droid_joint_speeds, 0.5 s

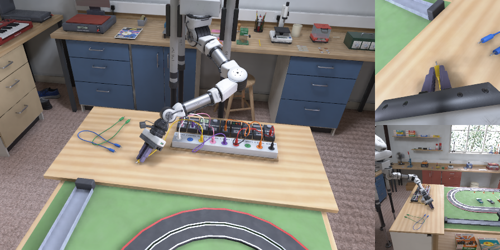R joints -44 75 107 100 134 36 -36, 839 -162 16, 55 -43 -71, -63 -78 -1, 12. Torso joints 671. Base. Camera 1761 161 890, -80 -11 -58, -15 99 2

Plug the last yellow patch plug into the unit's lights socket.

[-0.08, 0.47, -0.11, 0.04, -1.30, 0.00, 1.16, 1.00, -0.005, 0.000, 0.000, 0.000]
